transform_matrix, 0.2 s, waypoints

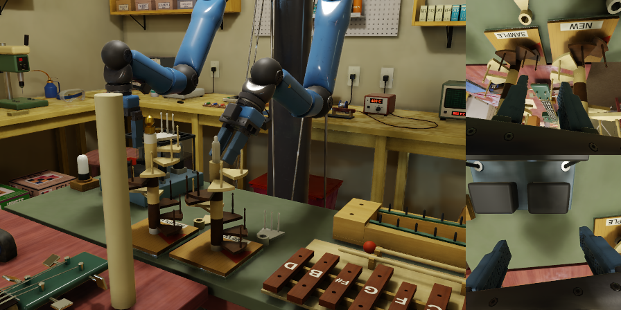R 610 -188 185, 0 0 -100, 0 100 0, 94. L 628 133 191, 55 -23 -80, 38 92 0, 42. Camera 1472 629 461, -84 -47 -26, -49 87 0
right matrix: -1.000 0.000 0.000 0.610 0.000 1.000 -0.001 -0.188 0.000 -0.001 -1.000 0.185; gripper: 0.094
left matrix: -0.741 0.384 0.550 0.628 0.309 0.923 -0.228 0.133 -0.596 0.001 -0.803 0.191; gripper: 0.042

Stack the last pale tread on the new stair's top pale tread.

right matrix: -1.000 0.000 0.000 0.610 0.000 1.000 0.000 -0.188 0.000 0.000 -1.000 0.185
left matrix: -0.777 0.251 0.577 0.612 0.203 0.968 -0.148 0.105 -0.596 0.001 -0.803 0.148
